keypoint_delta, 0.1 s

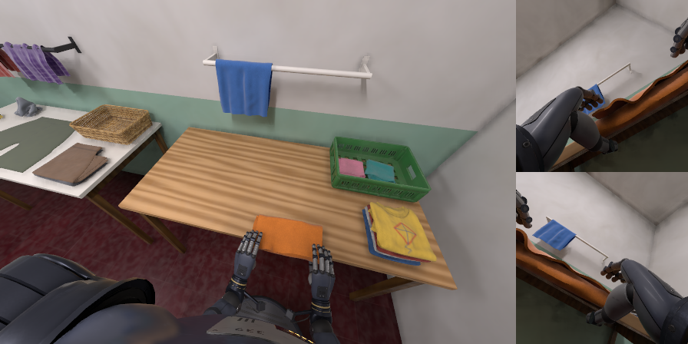R 213 709 205, 10 25 96, 3 -97 25, 81, tips 15 -1 124, 21 95 126, 4 96 126, -12 95 122, -28 97 106. L -1 709 255, 36 24 90, -9 97 -22, 81, tips 15 1 124, 21 -95 125, 4 -95 125, -13 -94 122, -28 -95 107. Base. Head 14 48. Camera 714, 0 74 67, 100 0 0

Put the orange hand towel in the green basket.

R500500500500495501500505498t500504501i500499500m500499500r500499500l500498501 L501499500501495501500506499t500495500i500502500m500501500r500501500l500500501 B500500500 E499500
